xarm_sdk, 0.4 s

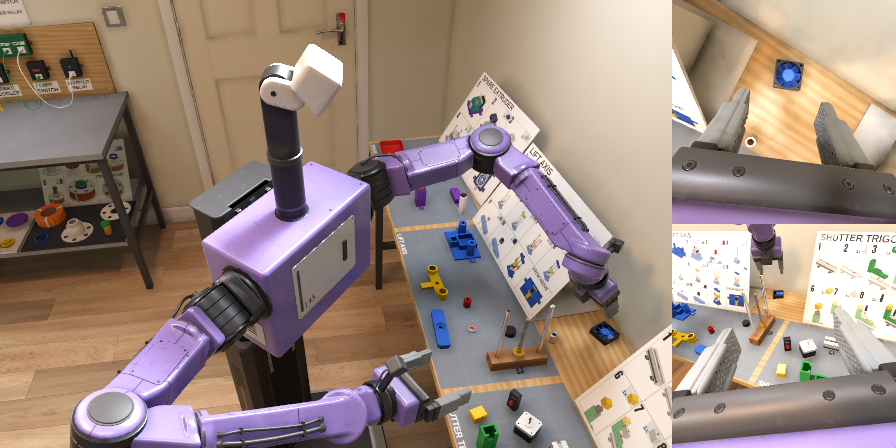R 440 -69 296, 39 89 -24, 92 -37 11, 94. L 593 408 153, 21 44 -88, 90 -44 -1, 66. Base. Camera 657 -604 1119, -49 59 -64, 80 60 -5
right.set_servo_cartesian([439.7, -69.3, 296.1, 156.2, -74.7, 91.2])
right.set_gripper_position(850)
left.set_servo_cartesian([592.9, 408.4, 152.7, -179.5, -28.9, 63.7])
left.set_gripper_position(597)
base.move(0.0, 0.0, 0.0)

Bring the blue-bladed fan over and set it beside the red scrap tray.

right.set_servo_cartesian([439.8, -69.4, 296.0, 156.2, -74.7, 91.2])
left.set_servo_cartesian([614.1, 436.4, 84.7, -179.8, -29.1, 63.7])
